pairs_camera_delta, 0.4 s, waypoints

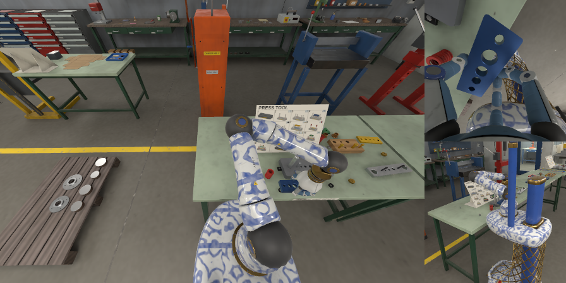R 396 231 658, 0 65 76, 0 76 -65, 36, tips 0 -57 146, 7 8 143, -6 8 143. Base. Head 0 50. Camera 1604, 0 -65 -76

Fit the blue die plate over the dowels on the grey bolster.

position x=-1 y=-2 z=-2 rotation rx=+0.4 ry=+0.1 rz=-0.1 grip=-15 thumb thumb_x=+0 thumb_y=+34 thumb_z=-6 index index_x=-7 index_y=-20 index_z=-10 middle middle_x=+7 middle_y=-22 middle_z=-11 | base forward=+2 left=-17 turn_left=+0.0 | head pan=-0.1 tilt=+0.0
